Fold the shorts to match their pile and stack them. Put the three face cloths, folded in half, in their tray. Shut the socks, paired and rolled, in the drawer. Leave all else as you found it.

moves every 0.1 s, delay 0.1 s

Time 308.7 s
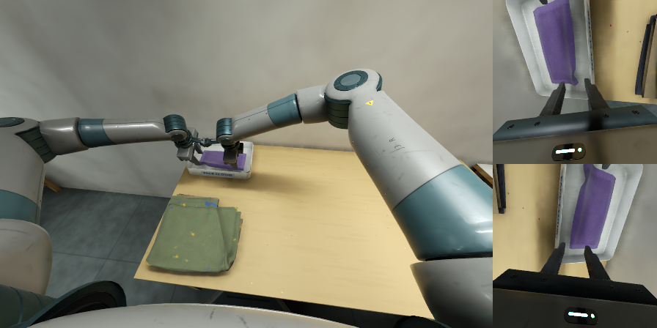C548 R488641382503595531510469595049e559543336 L443641387502595531490531405049e372559321 E505548

R499471488485500502500 L501470488484500501500e512478511
R499484492491500501500 L501483493
R500494496
hold
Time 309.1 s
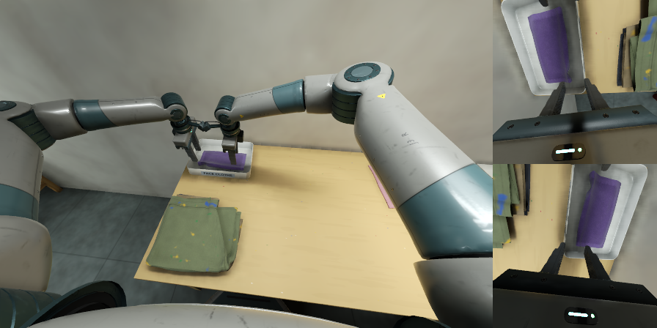C548 R487634380502598517510482598049e560541336 L443634384502598517490517402049e374553323 E505548

hold
hold
B500499500
B500494500
B500488500
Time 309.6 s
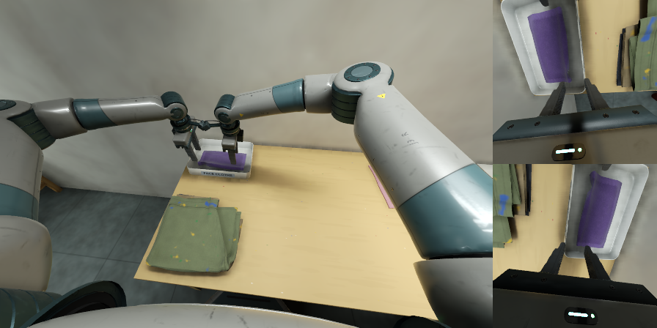C548 R487634380502598517510483598049e561540336 L443634384502598517490517402049e375553323 E505548

B500481500
B500475500
B500468500
B500463500
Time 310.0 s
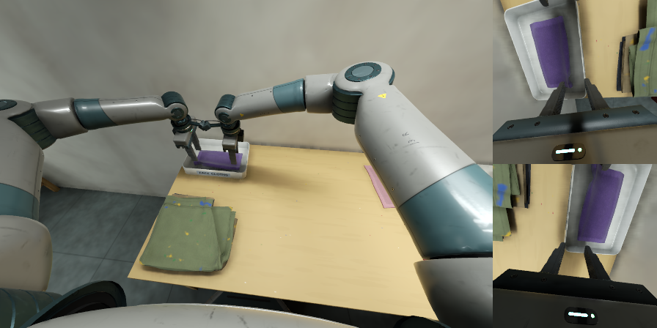C549 R488634380502598517510483598049e563540336 L444634384502598517490517402049e377553323 E505548

B499458500
B499453499
B500447499
B500443499
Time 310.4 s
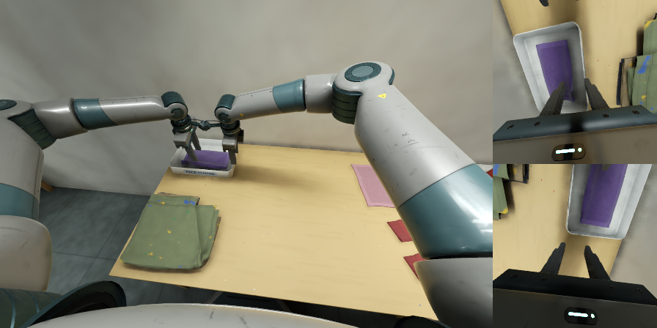C548 R488634380502598517510483598049e564540336 L444634384502598517490517402049e378553323 E505548

B499439500
B499436499
B500433499
B500431499
